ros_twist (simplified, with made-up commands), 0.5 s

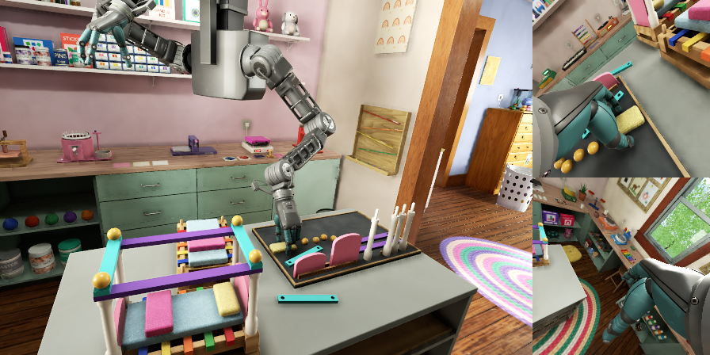R 544 49 517, 0 0 -100, 100 0 0, 96, tips 15 -12 123, 21 106 124, 4 106 125, -13 107 122. L 343 556 25, -1 0 -100, -57 -82 1, 35, tips 15 -12 124, 15 -81 125, 6 -43 74, -10 -40 66. Base. Camera 1006 909 507, -79 -51 -34, -56 82 6

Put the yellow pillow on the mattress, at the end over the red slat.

right_twist: {linear: {x: 0.000, y: 0.000, z: 0.000}, angular: {x: 0.00, y: 0.00, z: 0.00}}
right_gripper: {position: 0.096}
right_thumb: {thumb_x: 0.000, thumb_y: 0.000, thumb_z: 0.000}
right_index: {index_x: 0.000, index_y: 0.000, index_z: 0.000}
right_middle: {middle_x: 0.000, middle_y: 0.000, middle_z: 0.000}
right_ring: {ring_x: 0.000, ring_y: 0.000, ring_z: 0.000}
left_twist: {linear: {x: 0.000, y: -0.001, z: -0.002}, angular: {x: 0.00, y: 0.00, z: 0.00}}
left_gripper: {position: 0.018}
left_thumb: {thumb_x: 0.000, thumb_y: -0.023, thumb_z: 0.001}
left_index: {index_x: 0.001, index_y: 0.025, index_z: 0.000}
left_middle: {middle_x: 0.000, middle_y: 0.000, middle_z: 0.000}
left_ring: {ring_x: 0.000, ring_y: 0.000, ring_z: 0.000}
cmd_vel: {linear: {x: 0.000, y: 0.000}, angular: {z: 0.000}}
